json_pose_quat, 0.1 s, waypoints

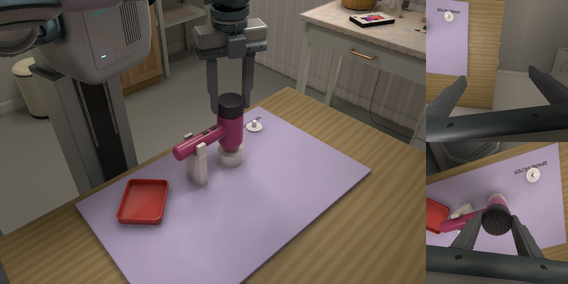R 512 -59 169, 1 0 -100, 64 77 1, 57. L 693 277 347, 0 0 -100, 0 100 0, 128. Camera 842 -577 568, -46 63 -63, 82 57 -3
{"right": {"position": [0.512, -0.059, 0.169], "rotation": [0.003, 0.341, 0.940, 0.002], "gripper": 0.057}, "left": {"position": [0.693, 0.277, 0.347], "rotation": [0.001, 0.000, -1.000, 0.000], "gripper": 0.128}}

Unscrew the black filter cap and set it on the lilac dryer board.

{"right": {"position": [0.511, -0.059, 0.170], "rotation": [0.002, -0.061, 0.998, -0.002], "gripper": 0.047}, "left": {"position": [0.693, 0.276, 0.348]}}
